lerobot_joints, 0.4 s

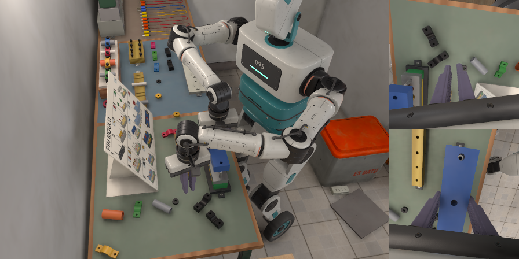R joints 106 -1 -96 84 -74 85 20, 398 83 141, 0 0 -100, -90 43 0, 56. L joints 95 24 -84 63 90 -99 -61, 584 179 152, 0 0 -100, 98 -18 0, 13. Torso joints 366. Base. Camera 933 717 1110, -39 -56 -73, -82 57 0
{"right_j1.pos": 105.5, "right_j2.pos": -1.5, "right_j3.pos": -96.5, "right_j4.pos": 84.3, "right_j5.pos": -73.6, "right_j6.pos": 84.8, "right_j7.pos": 19.6, "right_grip.pos": 44, "left_j1.pos": 94.6, "left_j2.pos": 24.0, "left_j3.pos": -84.2, "left_j4.pos": 62.5, "left_j5.pos": 90.3, "left_j6.pos": -98.8, "left_j7.pos": -61.5, "left_grip.pos": 10, "t1.pos": 365.8, "forward.pos": 0.0, "left.pos": 0.0, "turn_left.pos": 0.0}

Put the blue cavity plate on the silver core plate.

{"right_j1.pos": 102.8, "right_j2.pos": -1.9, "right_j3.pos": -98.8, "right_j4.pos": 84.9, "right_j5.pos": -76.1, "right_j6.pos": 82.2, "right_j7.pos": 20.2, "right_grip.pos": 36, "left_j1.pos": 94.6, "left_j2.pos": 24.0, "left_j3.pos": -84.2, "left_j4.pos": 62.6, "left_j5.pos": 90.3, "left_j6.pos": -98.7, "left_j7.pos": -61.4, "left_grip.pos": 10, "t1.pos": 366.0, "forward.pos": 0.1, "left.pos": -0.1, "turn_left.pos": 0.0}
